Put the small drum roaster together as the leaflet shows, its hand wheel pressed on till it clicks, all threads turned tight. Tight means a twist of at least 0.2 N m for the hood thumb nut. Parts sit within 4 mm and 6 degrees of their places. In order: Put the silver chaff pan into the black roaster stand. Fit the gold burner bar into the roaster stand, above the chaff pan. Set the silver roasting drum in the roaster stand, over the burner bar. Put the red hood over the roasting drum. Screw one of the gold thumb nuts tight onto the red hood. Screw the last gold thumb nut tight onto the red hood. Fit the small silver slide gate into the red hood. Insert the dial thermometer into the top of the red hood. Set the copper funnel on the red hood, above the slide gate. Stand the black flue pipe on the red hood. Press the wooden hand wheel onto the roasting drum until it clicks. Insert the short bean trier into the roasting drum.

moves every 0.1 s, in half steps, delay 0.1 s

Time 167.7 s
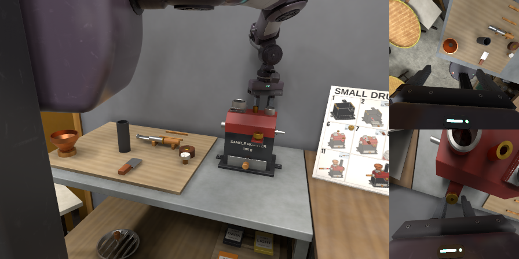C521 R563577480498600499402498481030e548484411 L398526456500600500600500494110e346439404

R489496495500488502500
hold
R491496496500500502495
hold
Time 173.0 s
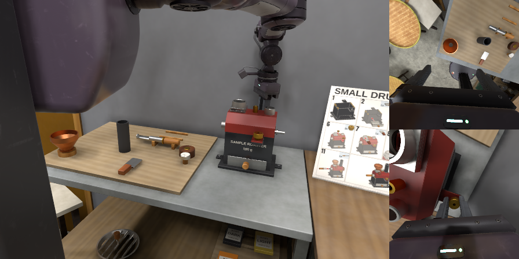C521 R563577477498600499486501599024e550490408 L398526456500600500600500494110e347439405

R500498498500500500500
hold
R499498498
hold
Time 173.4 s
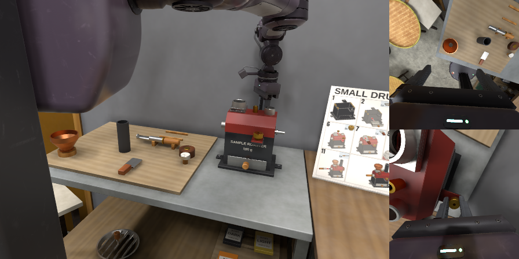C521 R563577477498600499486501599024e550490408 L398526456500600500600500494110e347439404

hold
hold
R497498497
hold
hold
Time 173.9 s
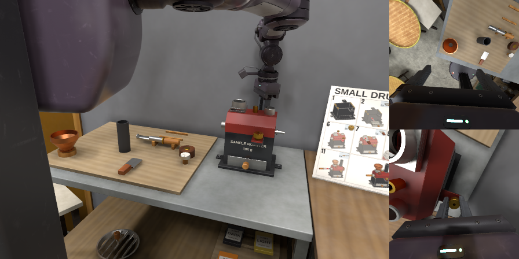C521 R563577477498600499486501599024e551490408 L398526456500600500600500494110e347439404

R497498497500500500510
R497498497500500500509
hold
hold
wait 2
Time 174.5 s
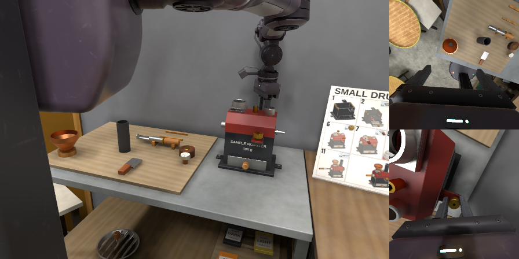C521 R563577477498600499485501599033e551490408 L398526456500600500600500494110e346439404

R503500497501492496500
R517506498504468493500
R519508496503440497500
R511502496500418498500
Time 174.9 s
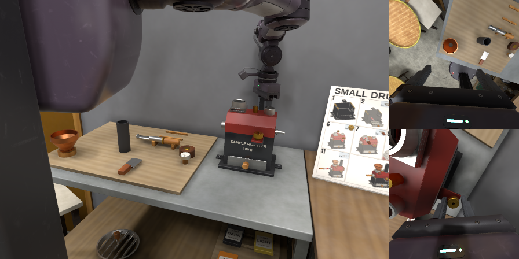C521 R565578478501600500474500597033e551490407 L398526456500600500600500494110e346439404

R503500497500406498500
R499500496500402500500
R499500494500402500500
R502500492500404500500e492486506
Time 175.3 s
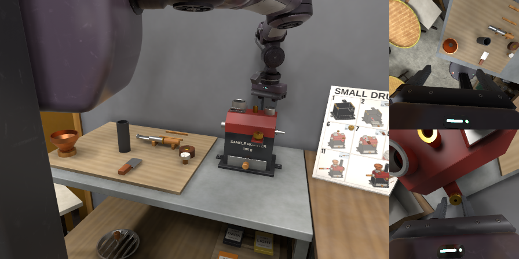C521 R567578479501600501419500558034e551488407 L398526456500600500600500494110e346439404

R503500488500404500487
R507500487500402498500
R509500490500422498500
R511500490499462498500
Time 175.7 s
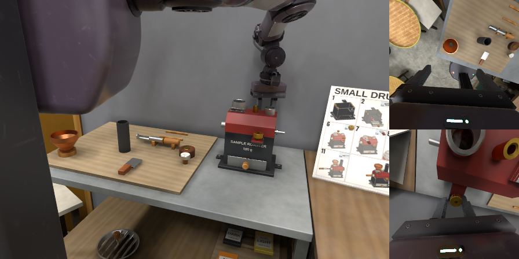C521 R565578479499600502401499487034e552485407 L398526456500600500600500494110e346440404

hold
hold
hold
hold
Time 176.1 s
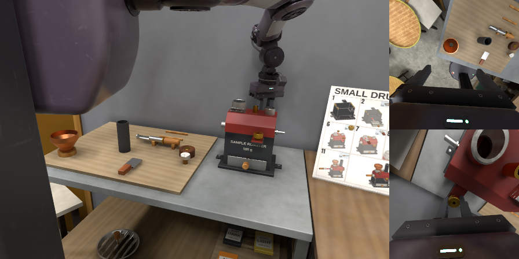C521 R564578478499600502405499469025e551484407 L397526456500600500600500494110e346440404

R522502495500502498495
hold
hold
hold
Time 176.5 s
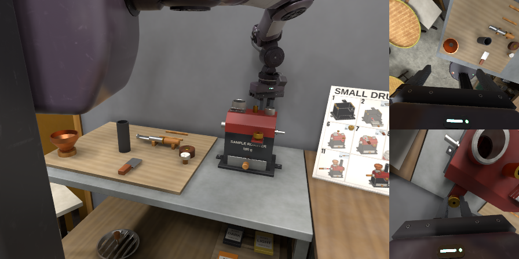C521 R564578478498600502405499469025e551484408 L397526456500600500600500494110e347440404

R523500491499526498500
R523498489497550495500
R524494487497558495500
R521494488497554495500
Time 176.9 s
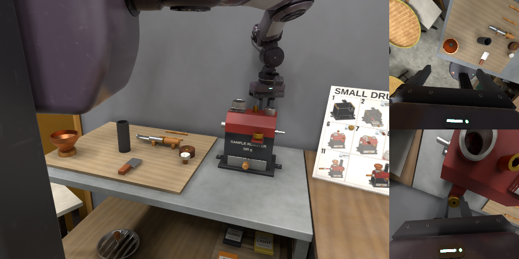C521 R564578478499600501401499486025e551485408 L398526456500600500600500494110e347440404

R521492488499536496500
hold
hold
R520488484499538498500
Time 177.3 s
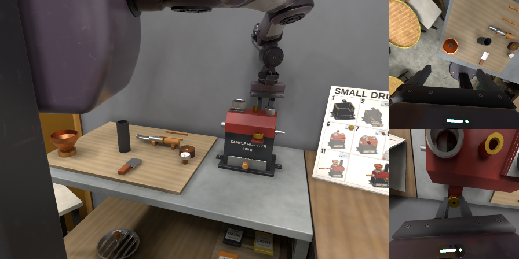C521 R565578478500600500400499510025e552486407 L398526457500600500600500494110e346440404

R521486482499566496500
R519484482497548495500
hold
R519484482499506498500
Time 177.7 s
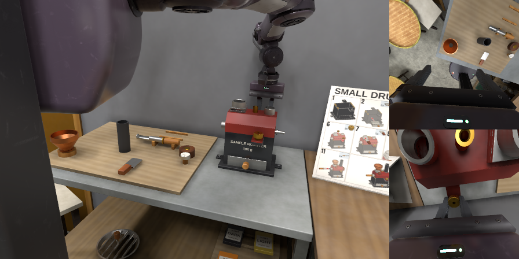C521 R565578478500600500407500538025e552487407 L398526457500600500600500494110e346440403

hold
R519484482499510498500
R517480479499538498500e492492508
R516478477499560498500e496486507
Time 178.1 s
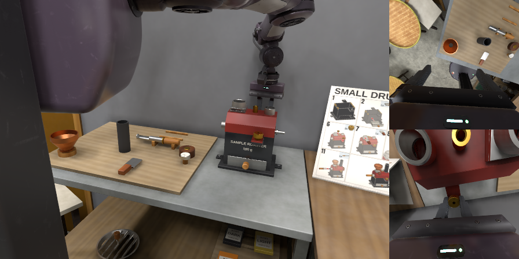C521 R565578478500600500408500540025e552487406 L398526457500600500600500494110e346440403

R514478476499546498500
hold
hold
hold
